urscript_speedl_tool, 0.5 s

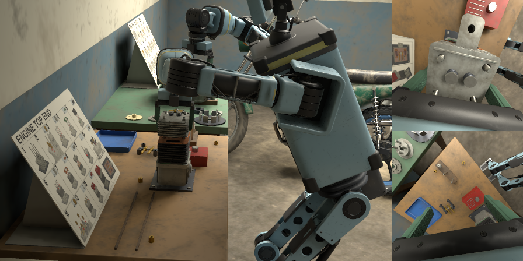R 13 444 2024, 0 100 0, 83 0 -56, 110. L -56 558 1699, -1 100 0, 100 0 -6, 100. Base. Camera 760, 1 32 95, 100 -3 0

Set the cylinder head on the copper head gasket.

speedl(in_tool([0.000, 0.000, 0.000, 0.00, 0.00, 0.00]), a=5) # right
rq_move(0) # right
speedl(in_tool([0.000, 0.000, 0.039, 0.00, 0.00, 0.00]), a=5) # left
rq_move(70) # left
set_base([0.000, 0.000, 0.000])
